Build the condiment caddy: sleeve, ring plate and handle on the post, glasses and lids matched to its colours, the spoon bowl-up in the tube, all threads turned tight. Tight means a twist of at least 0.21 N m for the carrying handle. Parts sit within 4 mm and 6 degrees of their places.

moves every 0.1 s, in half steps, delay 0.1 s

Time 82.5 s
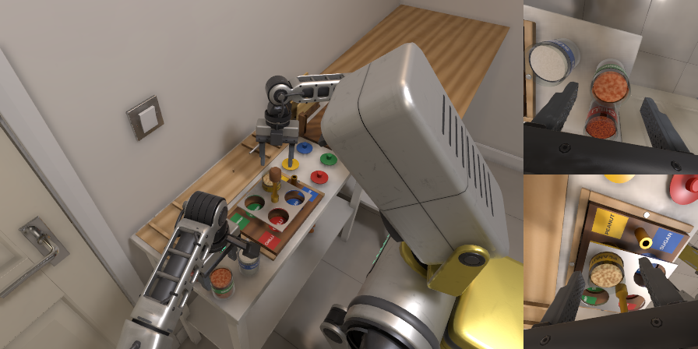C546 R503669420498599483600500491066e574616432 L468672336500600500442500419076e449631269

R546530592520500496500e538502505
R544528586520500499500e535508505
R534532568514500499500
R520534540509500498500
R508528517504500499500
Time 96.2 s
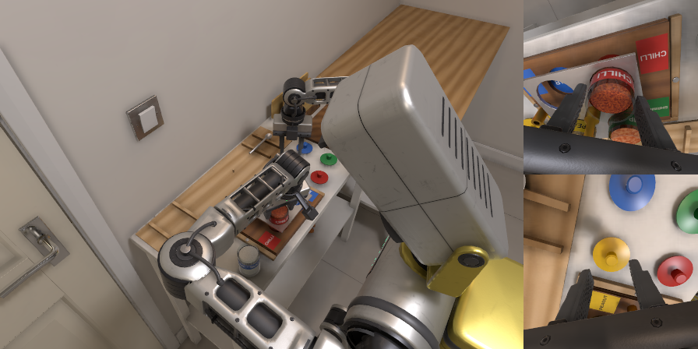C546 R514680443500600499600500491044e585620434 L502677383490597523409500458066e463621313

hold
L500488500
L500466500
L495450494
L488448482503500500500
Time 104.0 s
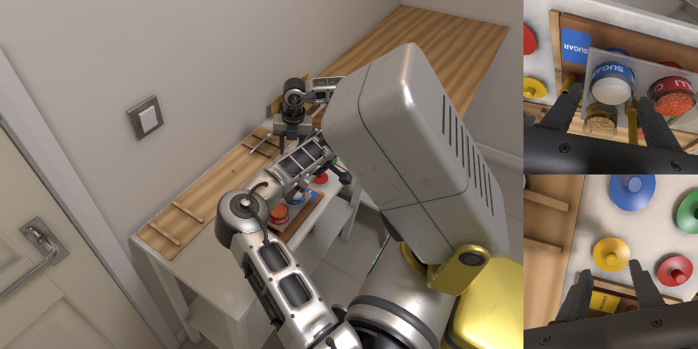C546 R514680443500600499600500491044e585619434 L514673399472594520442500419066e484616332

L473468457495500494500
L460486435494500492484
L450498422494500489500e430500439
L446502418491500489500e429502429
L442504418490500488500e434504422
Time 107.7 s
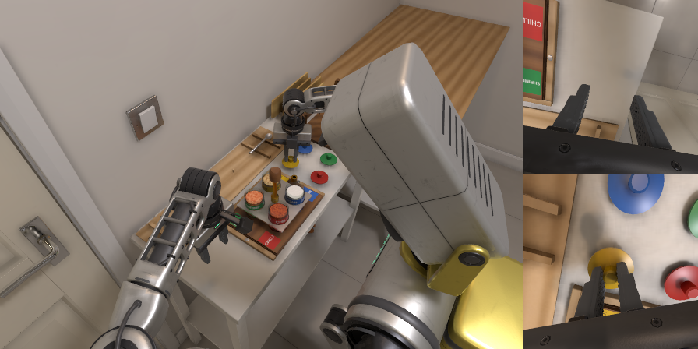C546 R514687442500600500600500490016e585622434 L465667347500600500442500418050e450619277

R478422456e483466495
R469434440e471462493
R464448426
R459460420
R459466420
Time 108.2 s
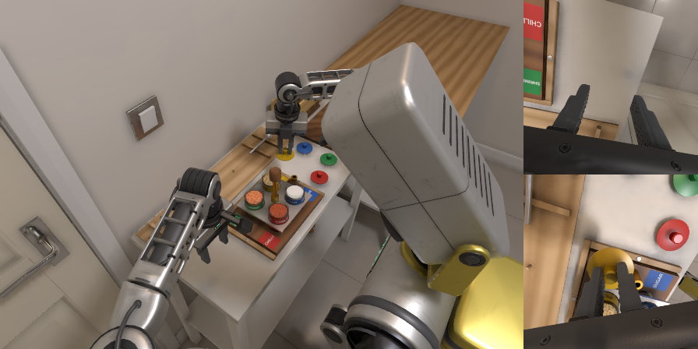C546 R507668429500600501600500490016e579613432 L465667347500600500442500418050e450619277

R461470423
R469484440
R478502456
R488522476
R495530491
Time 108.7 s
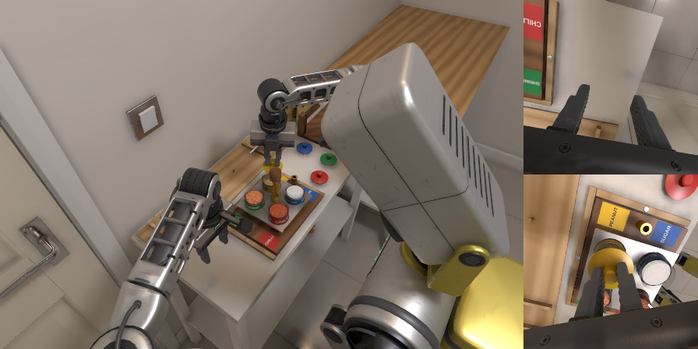C546 R498663411500600501600500490016e568610429 L465667347500600500442500418050e450619277

R500522497
R500508500
hold
hold
R501508502
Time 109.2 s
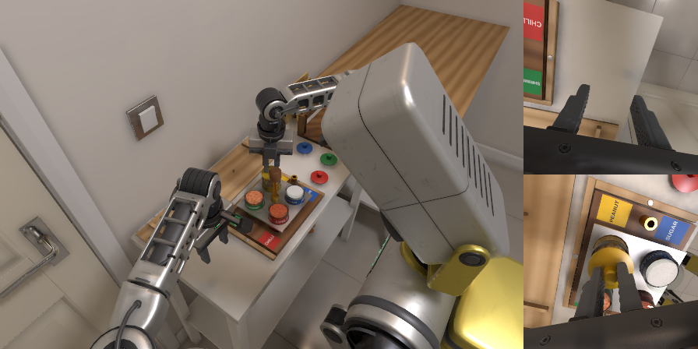C546 R498667410500600500600500490016e567612429 L465667347500600500442501418050e450619277

R500518503
R500520503
R500516500
R500510500
hold
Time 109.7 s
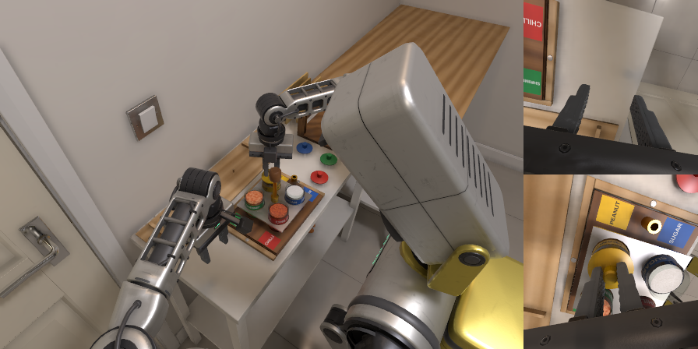C546 R498671410500600500600500490016e567613430 L465667347500600500442501418050e450619277

hold
R501502502500500500516
hold
hold
hold
R500496500
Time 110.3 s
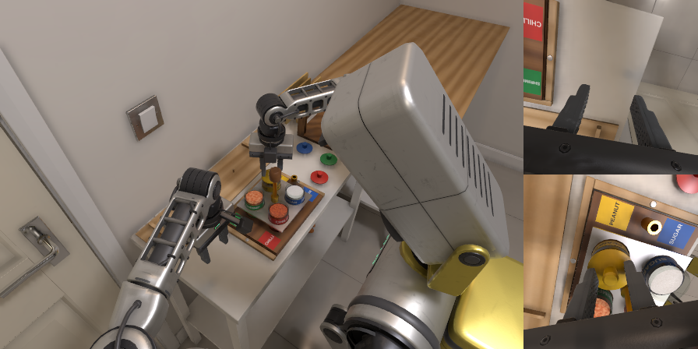C546 R498671411500600500600500490032e567613430 L465667347500600500442500418050e450619277

R500480500
R500462500
R507454505500494500500
R519460513500488500500
R537484529500478500500
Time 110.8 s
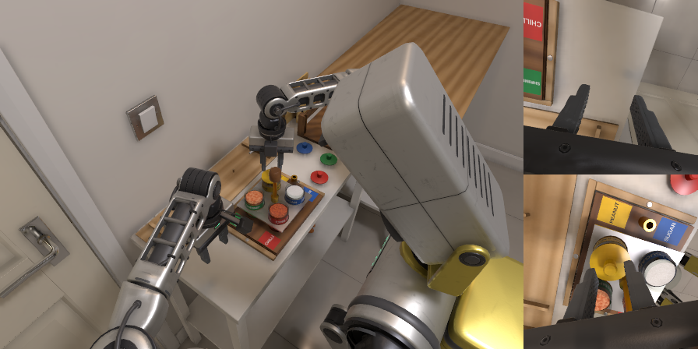C546 R498664411500600500600500492032e568611429 L465667347500600500442501418050e450619277

R554510541500466500512
R566526552500458500500
R572532557500454500500e580522513
R576532559500452500500e580522507
R576532559500452500500e581520501
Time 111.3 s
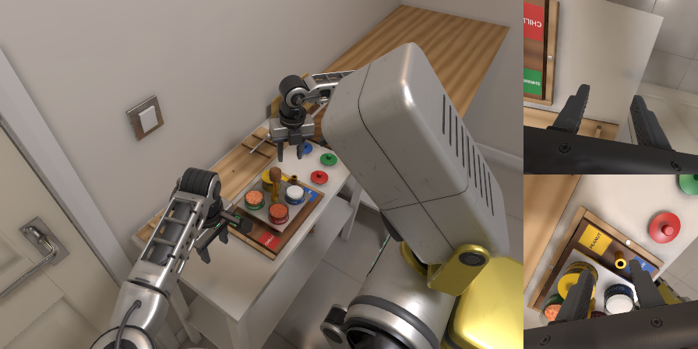C546 R513667423500600500597500524044e584614433 L465667347500600500442501418050e450619277

R576534559499452498500
R575532560500450500500
R576532559500450500500
R575532558502452499500
R564528551502460499500
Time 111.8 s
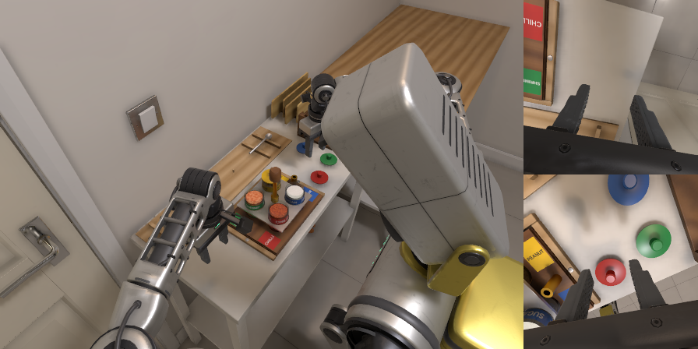C546 R534675439499600500577501564044e606621432 L465667347500600500442501418050e450619277

R551524541500468500500
R530524525500478500500
R514524511
R503516503
R500506500500500500500
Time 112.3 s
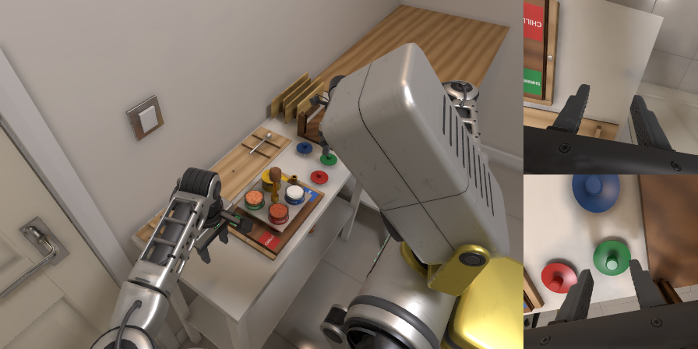C546 R545683448500600500558500581044e615624429 L465667347500600500442501418050e450619277

hold
R500500500
R500502500
R502514499
R503528497
R502534499
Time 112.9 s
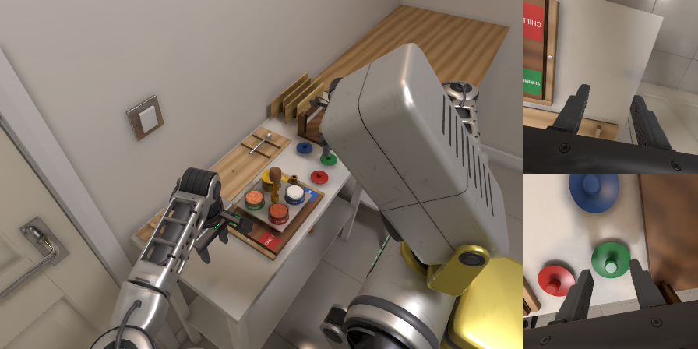C546 R545684448500600500558500581044e615625429 L465667347500600500442501418050e450619277

R500530500
R500520500
hold
R500502500
R500500500500500500460
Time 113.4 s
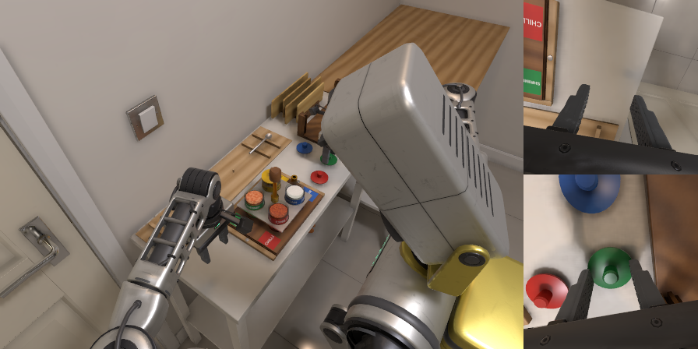C546 R546691448500600500558500581044e615626430 L465667347500600500442501418050e450619277

R500500500500500500460
R500500500500500500460
R500500500500500500483
hold
hold
R497482500
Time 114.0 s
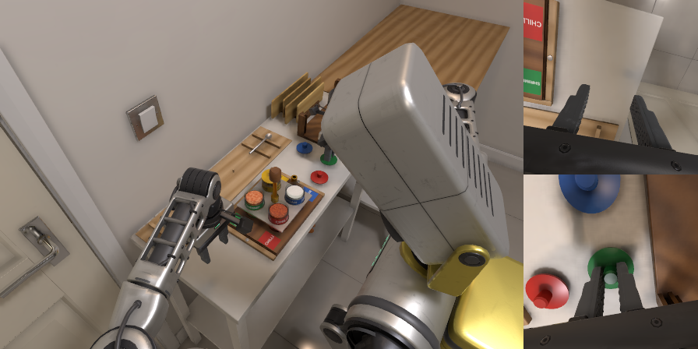C546 R546691448500600500558500581016e615626430 L465667347500600500442501418050e450619277

R490466498500498500500
R465466492500494500500
R437472486500490500500e444484517
R414472482502486499500e425476519
R400470478500482500500
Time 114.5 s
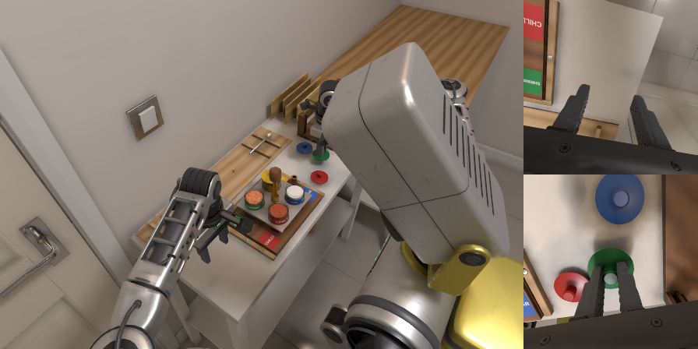C546 R536683446500600500554500584016e609624431 L465667347500600500442500418050e450619277

R396470476500482500500
R396470476500482500500
R396468476501482502500
R396468473501482502500
R398468467501482502500
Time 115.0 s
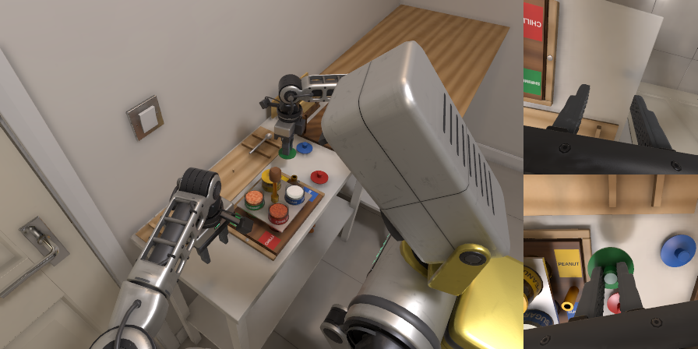C546 R508675439500600500538500592016e582619433 L465667347500600500442500418050e450619277

R402468458500482500500
R412466445500480500500e412478468
R423466431501480502500
R448468416501482502500
R473472403500486500500
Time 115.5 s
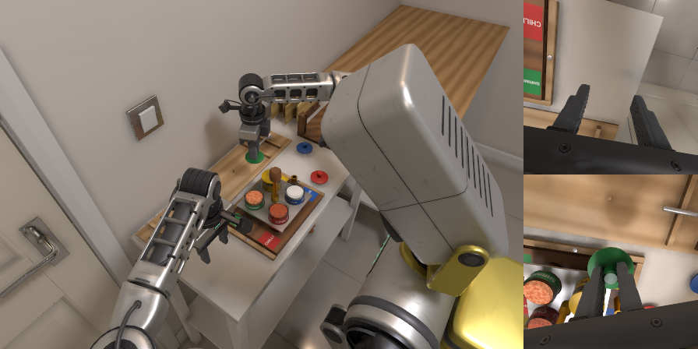C546 R484666424500600501521499598016e558614426 L465667347500600500442500418050e450619277

R500476395498488501500
R515482395498488501500
R518492411500490500500
R513504430499494498500
R507524458499496498500
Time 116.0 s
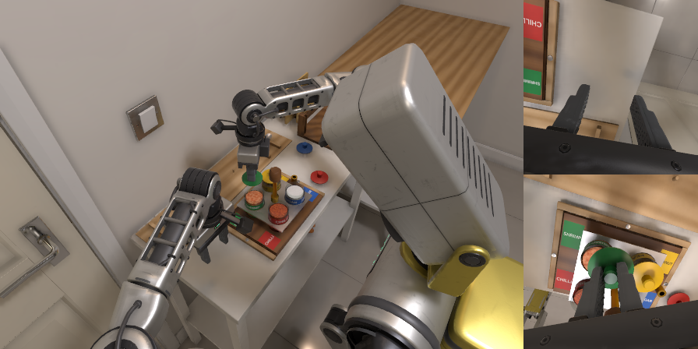C546 R485662398500600501510499599016e553610423 L465667347500600500442501418050e450619277

R505536481
R502526496
R500508500
hold
hold
R501510502498500501500
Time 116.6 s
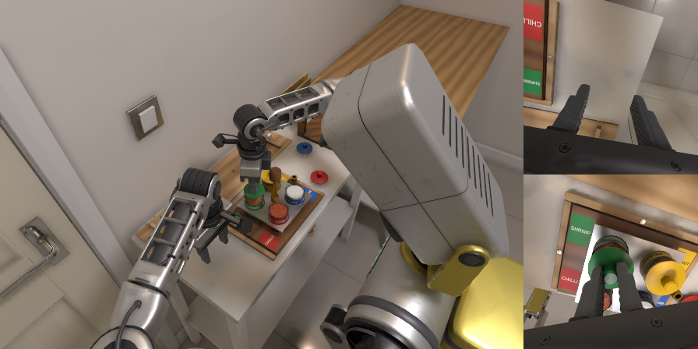C546 R486667394500600501509499600016e552612423 L465667347500600500442501418050e450619277

R501518502497500500500
R500520500
R497516500
R500510500
hold
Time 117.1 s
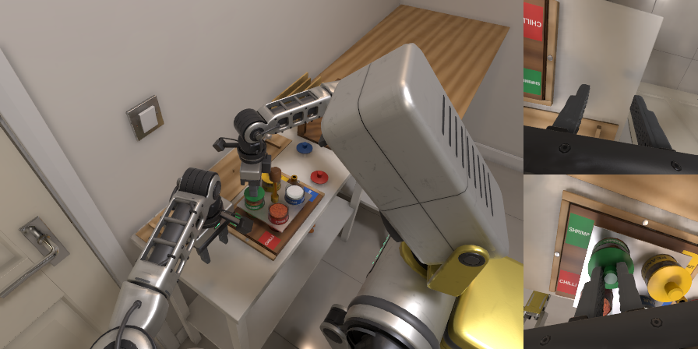C546 R486671394500600499509501600016e552614423 L465667347500600500442501418050e450619277

hold
hold
R500502500500500500516
hold
hold
hold
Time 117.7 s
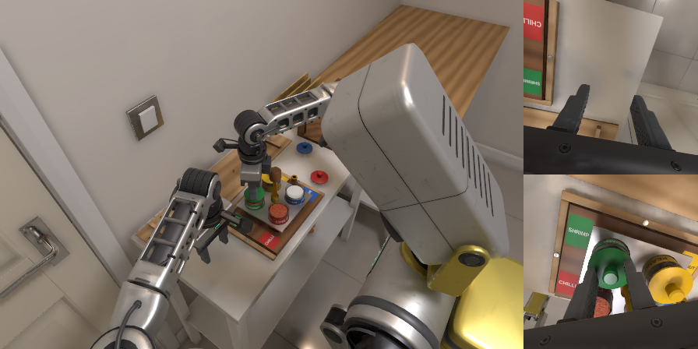C546 R486671394500600499509501600032e552614423 L465667347500600500442501418050e450619277

R500486500
R500464500
R501440507500498500500
R502422519500494500500e509460495
R507434538500488500500
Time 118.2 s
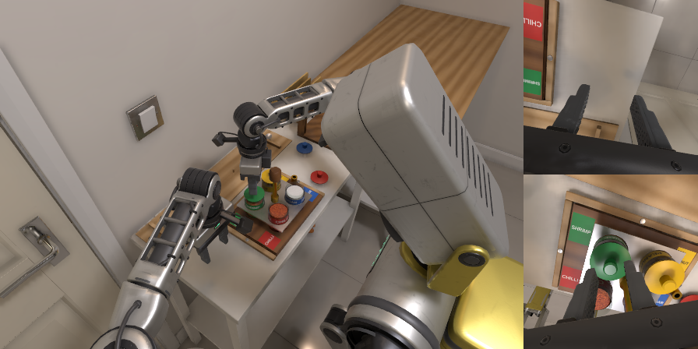C546 R486664395500600499509501600032e553611423 L465667347500600500442501418050e450619277

R512466560500478500500
R526504574500468500512
R544530577500460500500
R565544568500454500500
R581548555500450500500
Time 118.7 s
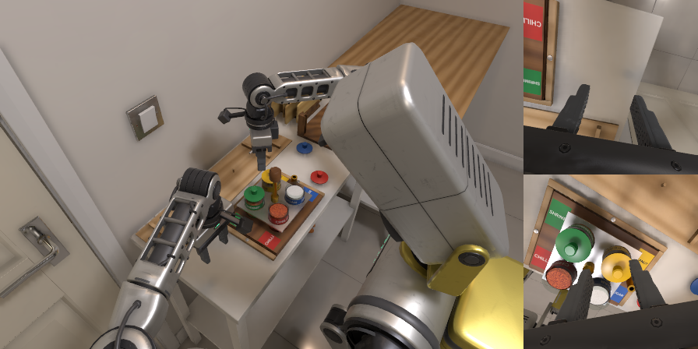C546 R492658411500600499485501599044e562610427 L465667347500600500442501418050e450619277

R591548542500450500500
R596548536500450500500
R596548530500452500500
R597546527500452500500
R594544524500454500500
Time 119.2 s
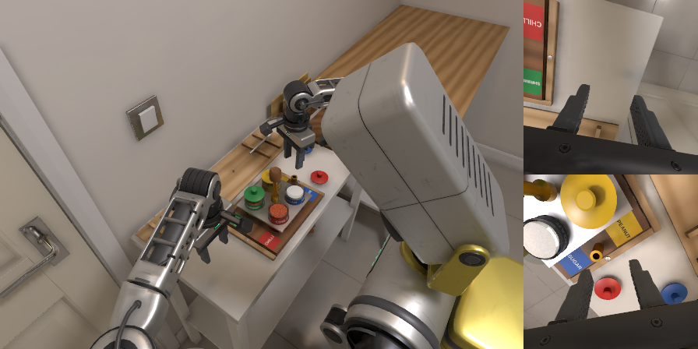C546 R516671423500600499442500582044e588619434 L465667347500600500442501418050e450619277

R584540522500458500500
R562536517502468499500
R534534511502482499500
R512526506
hold
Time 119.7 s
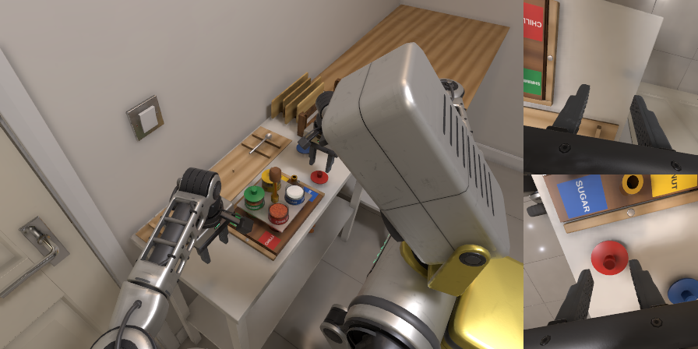C546 R535682428500600500419500559044e607625432 L465667347500600500442501418050e450619277

hold
hold
hold
R499514498499498498500e496498501
R500528497e496498501
R502534499
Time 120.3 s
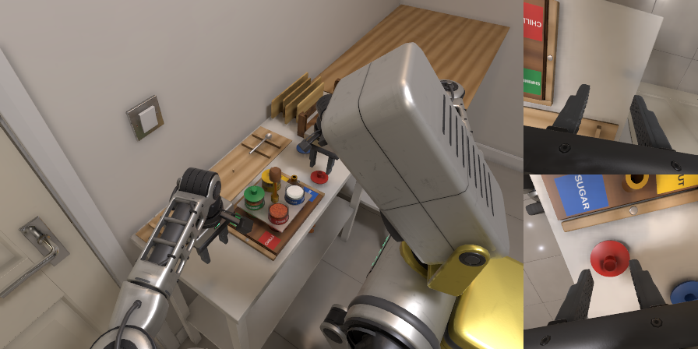C546 R536684428500600500419500558044e607625432 L465667347500600500442501418050e450619277

R500530500
R500520500
R500508500
hold
hold
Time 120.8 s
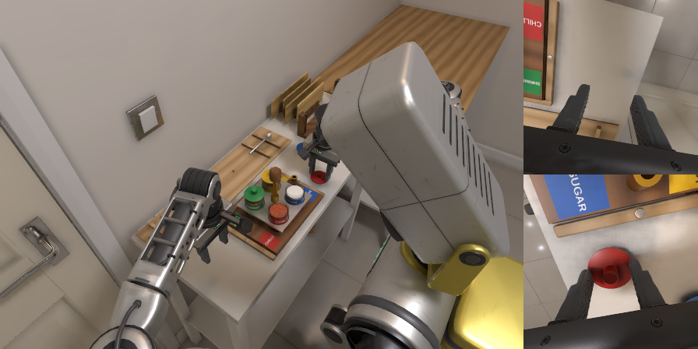C546 R536691428501600500418501558044e607626432 L465667347500600500442500419050e450619277

R500500500500500500460
R500500500500500500460
R500500500500500500473
hold
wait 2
R500480500
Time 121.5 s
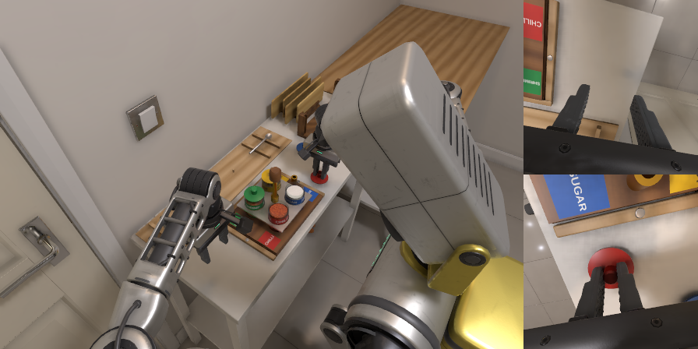C546 R536691428501600500418501558016e607626432 L465667347500600500442501418050e450619277

R499456498
R497430490500498500500
R496414480500496500500
R494416458500490500500
R491432438500484500500
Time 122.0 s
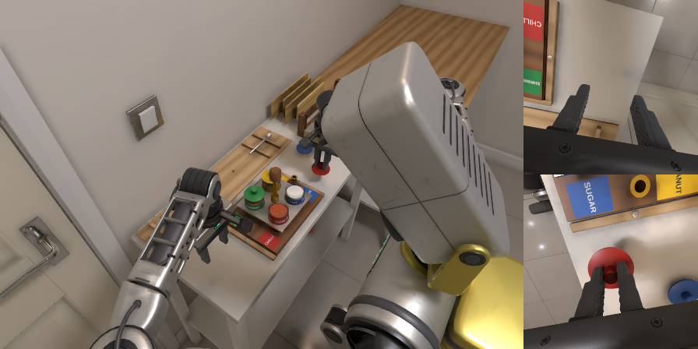C546 R535677426500600500418500557016e607623432 L465667347500600500442500418050e450619277

R486456419500480500500
R480476408499478498500e455478508
R469488407499476498500e437474508
R455492410498474501500e417474503
R440494420498474501500
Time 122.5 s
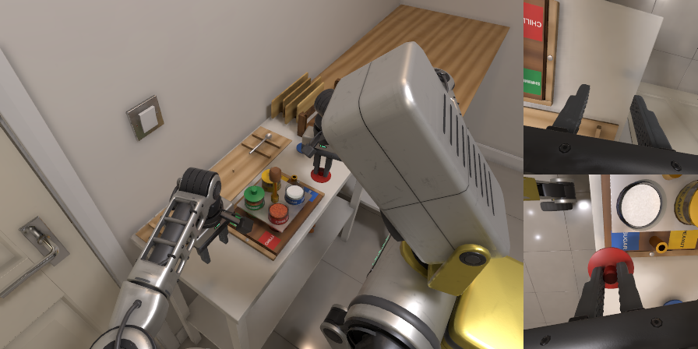C546 R531666404501600500408500540016e596617433 L465667347500600500442500418050e450619277

R427494433498474501500
R416494444498474501500
R412494455500476500500
R424496464500480500500
R442498473500484503500
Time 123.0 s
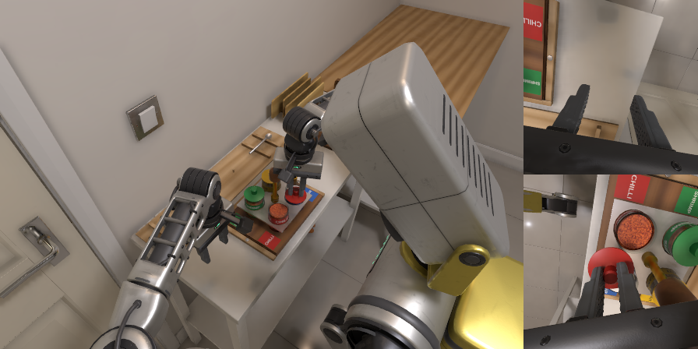C546 R511664386501600500401501517016e568613430 L465667347500600500442500418050e450619277

R465510485500490503500
R485520494
R497516500
hold
hold
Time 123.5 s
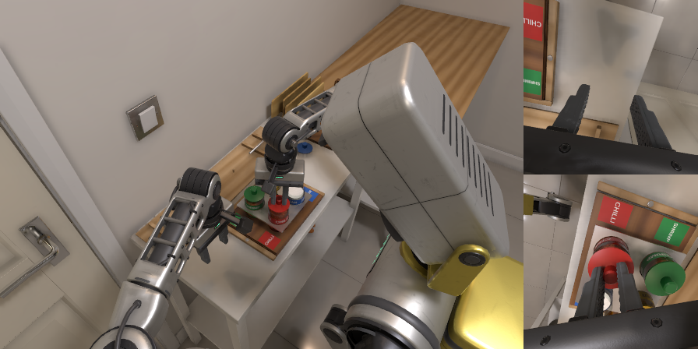C546 R502667382500600500400500509016e559614427 L465667347500600500442500419050e450619277

hold
R500510500
R500520500
R501522502e500502500
R501518502
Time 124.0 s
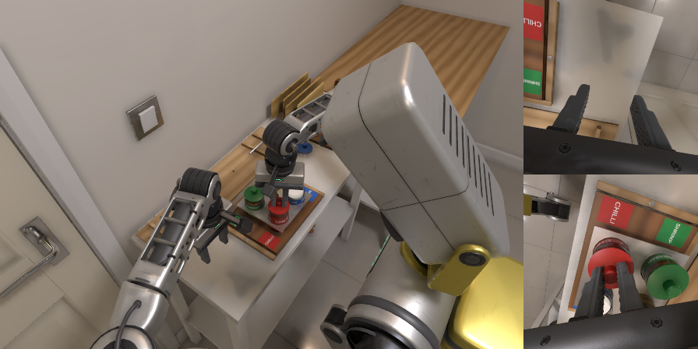C546 R502669382500600500400500509016e559615427 L465667347500600500442501418050e450619277

R500508500500500500500
hold
hold
R500502500499500498516
hold
hold
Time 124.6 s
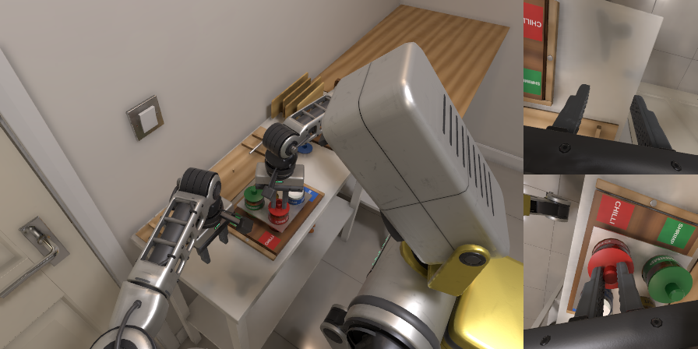C546 R502671382500600499400500509017e559615427 L465667347500600500442501418050e450619277

hold
R500488500
R500464500
R507440502501498502500
R519424508501496502500
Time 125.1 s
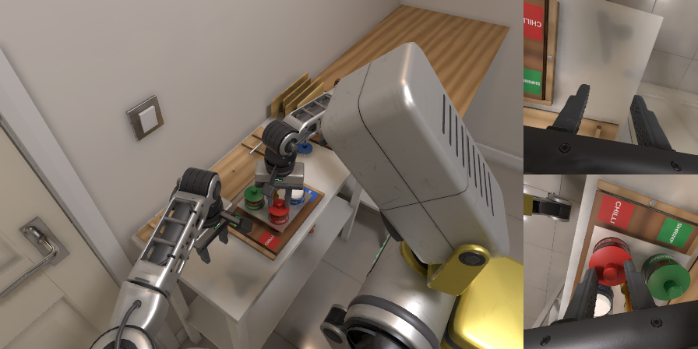C546 R502668382501600499400501509032e559613427 L465667347500600500442500418050e450619277

R541434519500492500500
R565460530499488498500
R581492543499484498512
R585516554500480500500
R574530569502476499500e602528518
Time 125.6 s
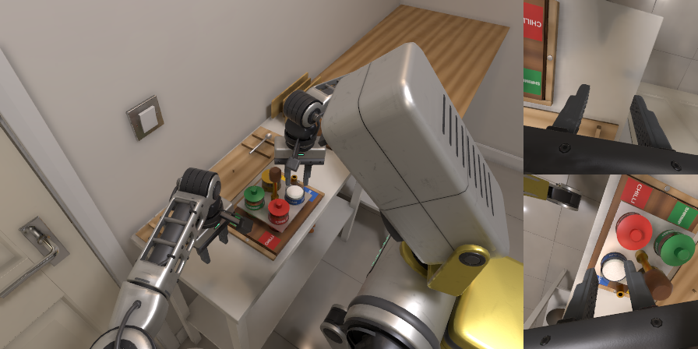C546 R515655389500600499400500500032e574610431 L465667347500600500442501418050e450619277

R554534585502472499500
R534536596500472500500
R522538603500472500500
R512536606502472499500
R503534606502472499500
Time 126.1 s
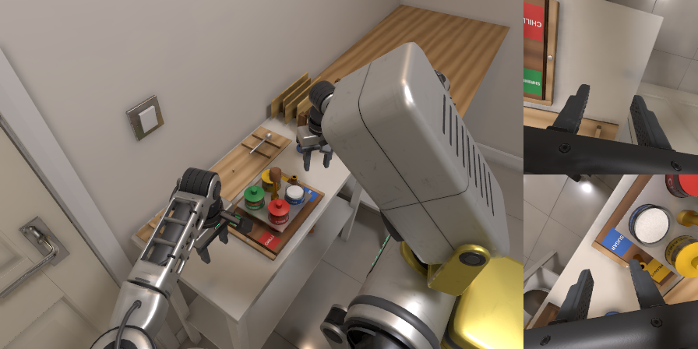C546 R529664412500600499403500476044e597619433 L465667347500600500442501418050e450619277

R497534605500472500500
R495536605500472500500
R493536606501472502500
R490534606503474500500e481502502
R491532600503474500500
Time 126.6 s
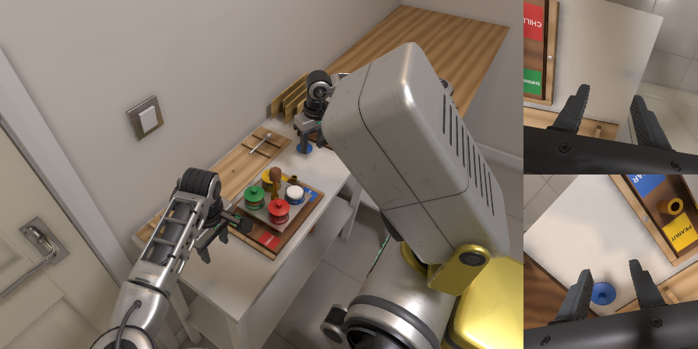C546 R529673441500600499412500452044e600624433 L465667347500600500442501418050e450619277

R490528593501476502500
R493528570501482502500
R495528538501490502500
R496522514
R495512504
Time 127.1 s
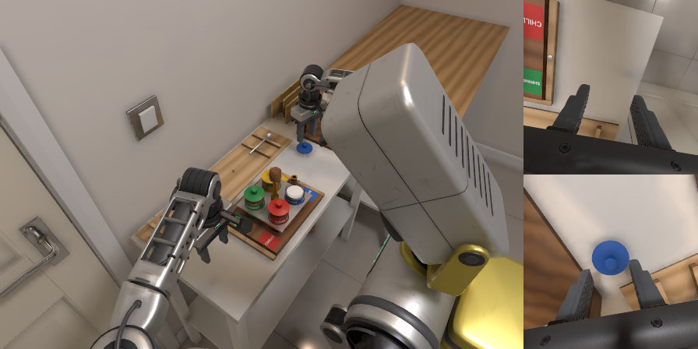C546 R527682462500600499422500437044e594625434 L465667347500600500442500418050e450619277

R497502500
hold
hold
hold
R499514498500498500500
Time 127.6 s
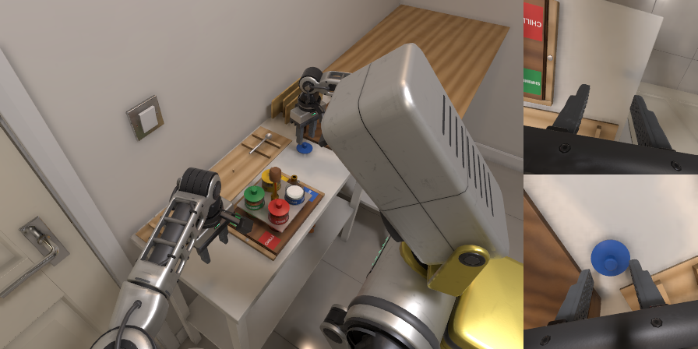C546 R527683462500600500423500437044e593626434 L465667347500600500442501418050e450619277

R500528500
R500536500
R500532500
R500520500
R500508500
